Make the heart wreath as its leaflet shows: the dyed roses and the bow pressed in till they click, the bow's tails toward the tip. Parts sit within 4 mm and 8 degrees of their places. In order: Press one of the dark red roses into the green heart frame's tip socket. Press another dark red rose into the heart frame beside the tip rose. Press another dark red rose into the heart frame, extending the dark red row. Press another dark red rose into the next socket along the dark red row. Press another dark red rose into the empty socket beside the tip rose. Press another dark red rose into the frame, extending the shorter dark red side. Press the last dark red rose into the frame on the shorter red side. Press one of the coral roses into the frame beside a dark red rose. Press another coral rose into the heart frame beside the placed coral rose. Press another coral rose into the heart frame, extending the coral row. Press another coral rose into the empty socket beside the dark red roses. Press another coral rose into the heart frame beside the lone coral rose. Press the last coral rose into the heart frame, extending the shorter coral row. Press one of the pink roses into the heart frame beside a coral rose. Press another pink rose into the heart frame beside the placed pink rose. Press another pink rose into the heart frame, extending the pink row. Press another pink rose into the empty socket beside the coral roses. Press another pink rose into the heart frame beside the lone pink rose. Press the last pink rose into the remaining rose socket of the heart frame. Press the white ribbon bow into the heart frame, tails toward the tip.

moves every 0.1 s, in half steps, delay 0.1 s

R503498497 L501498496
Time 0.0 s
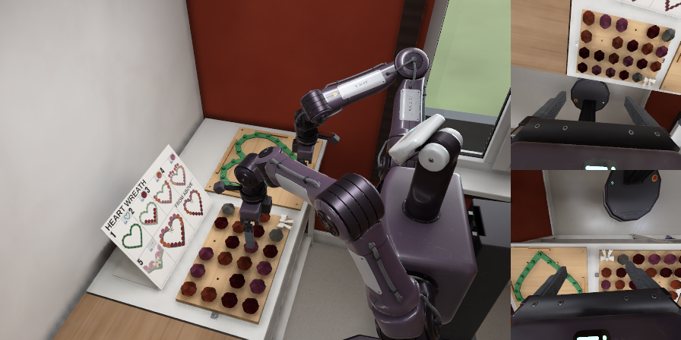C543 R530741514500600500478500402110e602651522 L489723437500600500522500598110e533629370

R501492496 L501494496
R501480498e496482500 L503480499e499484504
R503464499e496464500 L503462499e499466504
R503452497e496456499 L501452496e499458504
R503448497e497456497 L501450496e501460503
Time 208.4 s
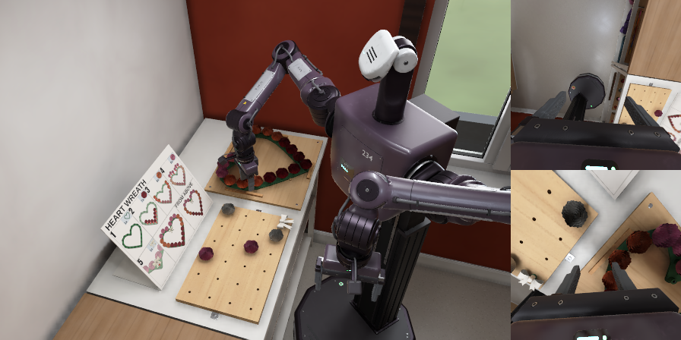C543 R478782536500600500454500589060e513677588 L540706378500600500403500524110e614630366

R510504397
R510504397
R510506397e413526432
R508508396e414522422
R505508399e422522412
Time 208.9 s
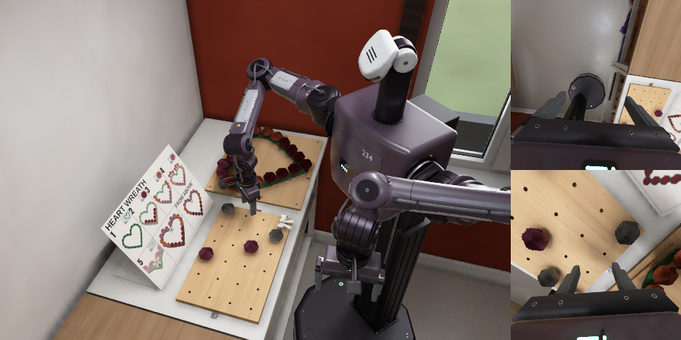C543 R480784507500600500454500589060e490685571 L540706377500600500403500524110e614630366

R511508399
R510508403
R508508419
R505504442
R505502465
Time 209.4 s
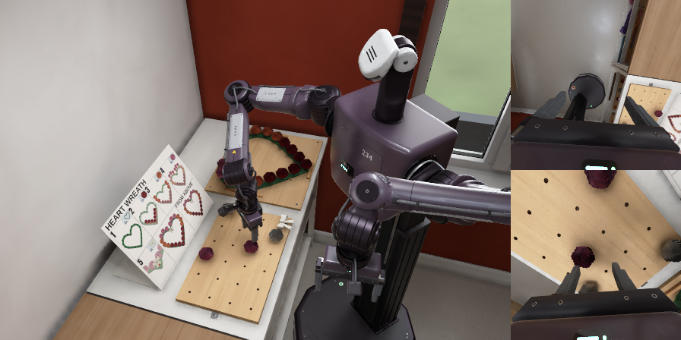C543 R482787482500600500454500589060e476691549 L540706377500600500403500524110e614630366

R505502482
R503500493
R501500496
hold
hold
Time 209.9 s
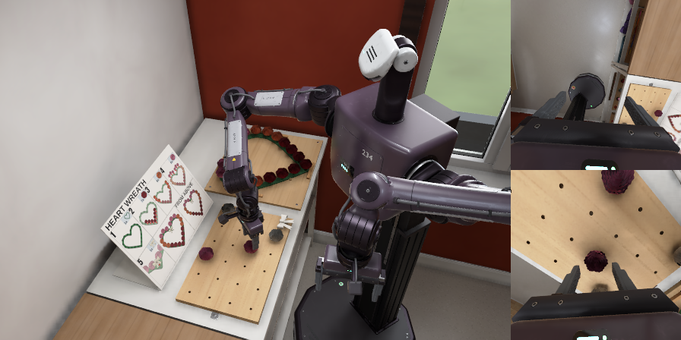C543 R482787477500600500454500589060e475692546 L540706377500600500403500524110e614630366

hold
hold
R501498503
R500500504
hold
hold
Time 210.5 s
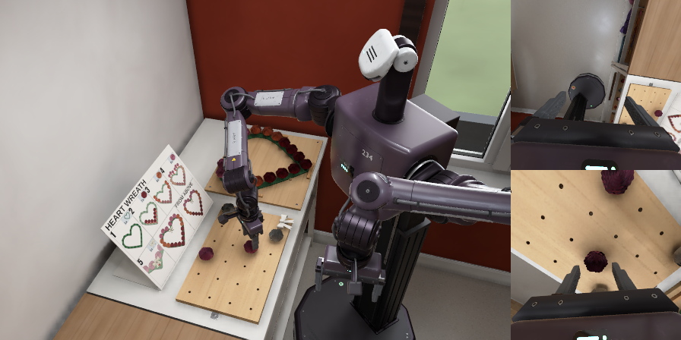C543 R482787478500600500454500589060e475692546 L540706377500600500403500524110e614630366

hold
R502512501
R499526502
R499534502
R502536501
R502532501
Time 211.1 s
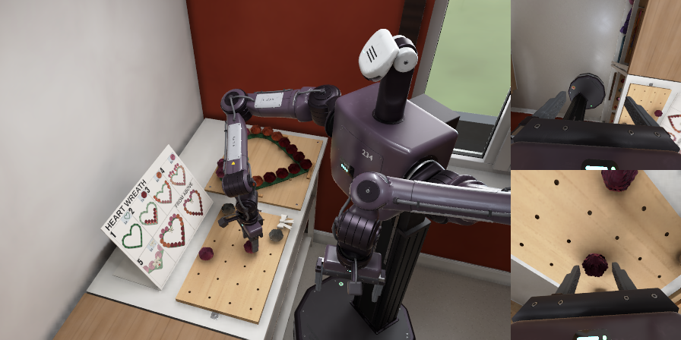C543 R482793478500600500454500589060e475695545 L540706377500600500403500524110e614630366

R502522501
R501512503
R502504501
hold
hold
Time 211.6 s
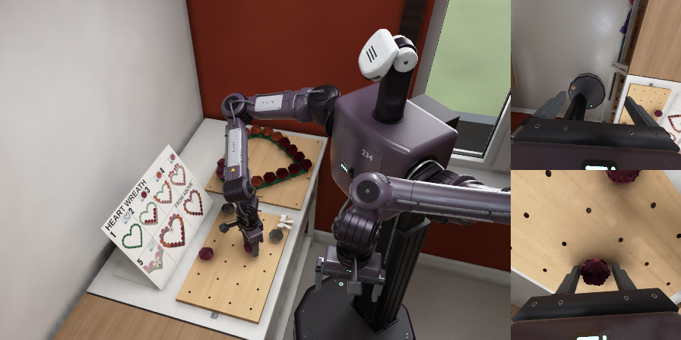C543 R482798478500600500454500589060e476696544 L540706377500600500403500524110e614630366

R502498501500500500475
hold
hold
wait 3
R499498502
R501486503
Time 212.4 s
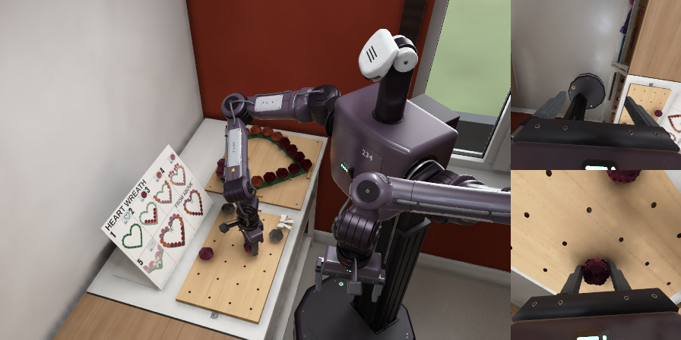C543 R482798478500600500454500589049e476696544 L540706377500600500403500524110e614630366

R501468503e497484503
R500440504e496472509
R500422517e501464524
R496434550e517464556
R492456583e537470583
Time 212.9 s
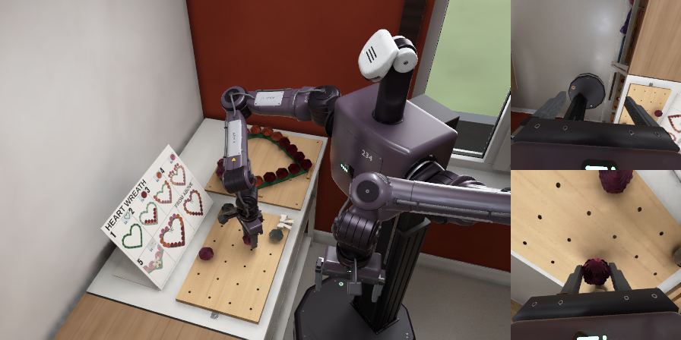C543 R481784480500600500454500589049e477689552 L540706377500600500403500524110e614630366

R491478602e552474593
R489494607
R489500607
R490500603
R490498603
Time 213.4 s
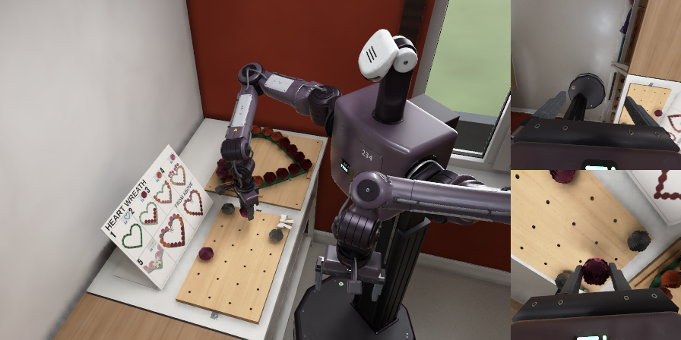C543 R478780509500600500454500589049e496682577 L540706378500600500403500524110e614630366

R488498603
R489498605
R489500605
R490500603
R490498603e562486524
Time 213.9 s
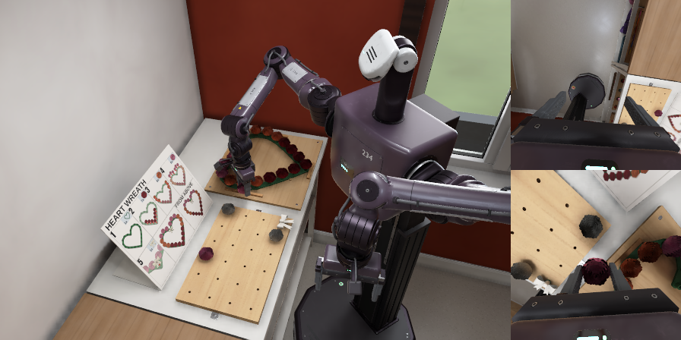C543 R474780538500600500454500589049e517676589 L540706378500600500403500524110e614630366

R488498605e559490520
R488500603
R490500603
R490498603
R490498603
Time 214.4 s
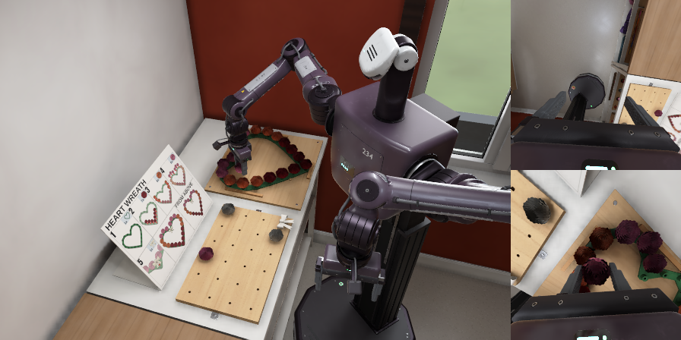C543 R471780567500600500454500589049e529672593 L540706378500600500403500524110e614629366

R490498603e512496502
R488498603e508498501
R490500603e498498499
R490498603e490500498
R488498603e480500497
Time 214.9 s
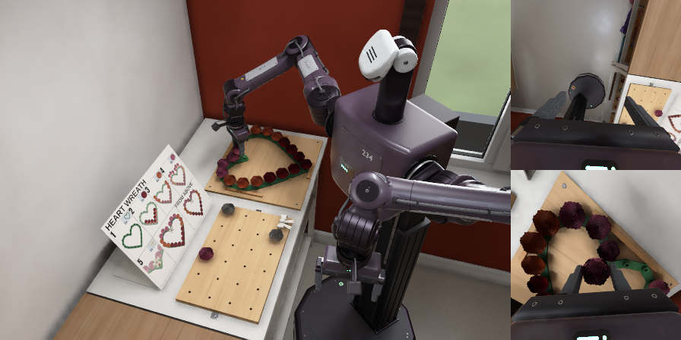C543 R468780596500600500454500589049e530671593 L540706378500600500403500524110e614630366

R491500602e472506496
R490498597
R492498583
R495498562
R498498538
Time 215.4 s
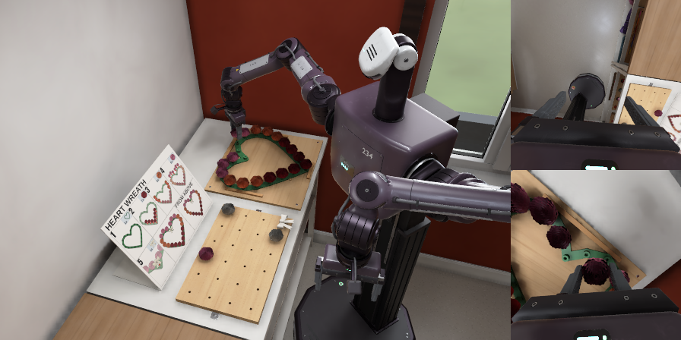C543 R464781622501600500454501589049e521673591 L539706378500600500403500524110e614629366

R501498520
R501498509
hold
R502498501
hold
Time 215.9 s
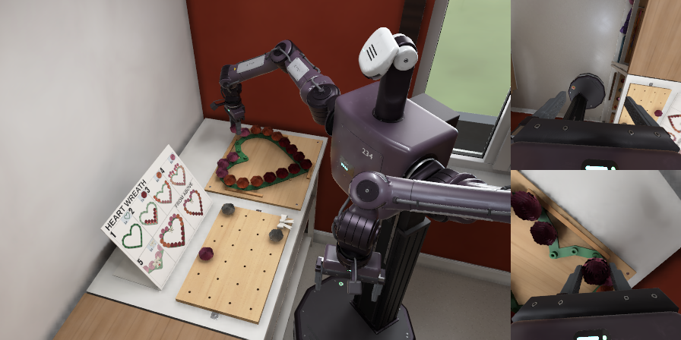C543 R464781627500600500454500589049e519674590 L540706378500600500403500524110e614629366

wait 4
R503496497
R504496495
hold
hold
hold
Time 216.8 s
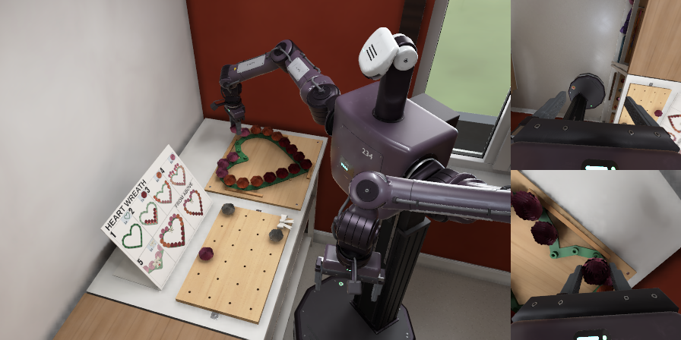C543 R464781626500600500454500589049e519674590 L540706378500600500403500524110e614629366

R503514499
R504530500
R503540499
R503544499
R502536501
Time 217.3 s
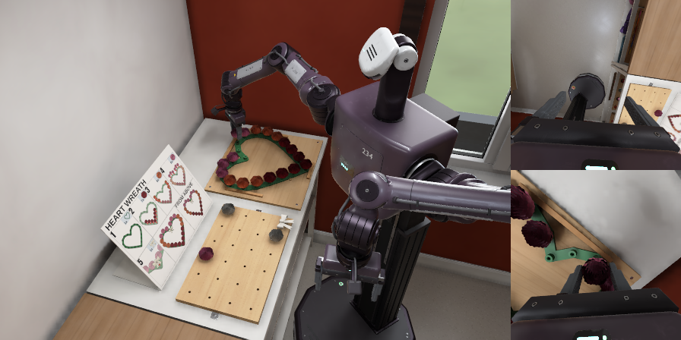C543 R464789626501600500454500589049e515676589 L540706378500600500403500524110e614629366

R502524501
R503518499
R503518499
R503520499
R503518499
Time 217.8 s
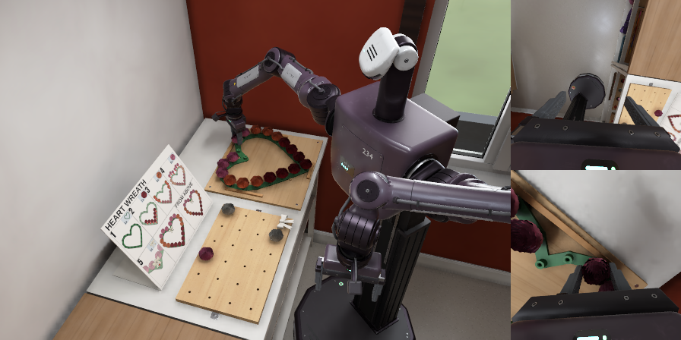C543 R464795626501600500454501589049e511678587 L540706377500600500403500524110e614629366

R503518499
hold
hold
R503508499500500500510
R503500499500500500511
